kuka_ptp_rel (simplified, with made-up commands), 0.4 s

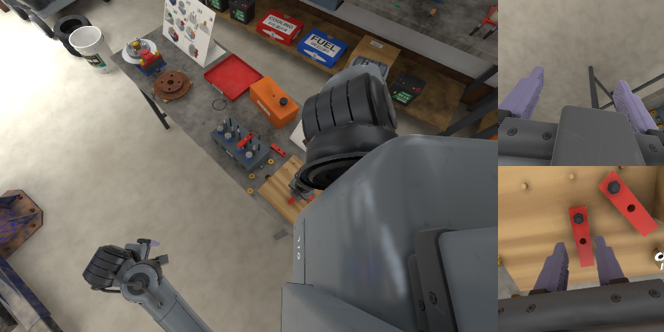R joints -43 53 -45 100 4 -36 12, -28 -326 62, 0 1 -100, -77 63 1, 36. L joints 18 -7 -37 86 21 -106 17, 463 -7 302, 0 0 -100, 0 -100 0, 94. Torso joints 773. Base. Head -85 68. Camera 165 -57 1021, 3 -37 -93, -100 -9 0

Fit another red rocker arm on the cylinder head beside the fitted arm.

R: PTP_REL {A1 0.15, A2 -0.50, A3 -0.22, A4 -0.52, A5 0.25, A6 0.13, A7 -0.36}
